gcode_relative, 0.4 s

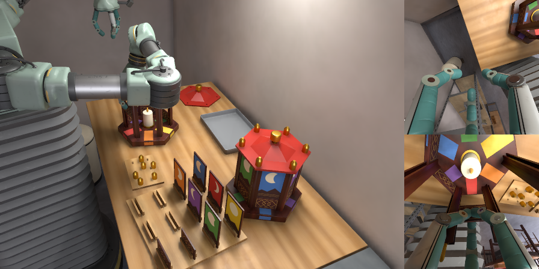R 380 -101 137, -30 -3 -95, -45 -88 17, 2, tips 0 -8 146, 7 1 146, -10 6 147. L 451 221 283, 0 0 -100, 0 -100 0, 43, tips 0 30 147, 25 -15 147, -25 -15 147. Base. Camera 60 -1008 713, 46 66 -60, 83 -55 4

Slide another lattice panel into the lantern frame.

T1 G91 G1 X1.1 Y0.4 Z-43.7 A-0.1 B3.8 C0.0 S0.0
T1 M100 (index) -1.0 -0.3 -0.9
T1 M100 (middle) 1.1 -1.0 -1.2
T2 G91 G1 X0.0 Y0.0 Z0.0 A0.0 B0.0 C0.0 S43.6
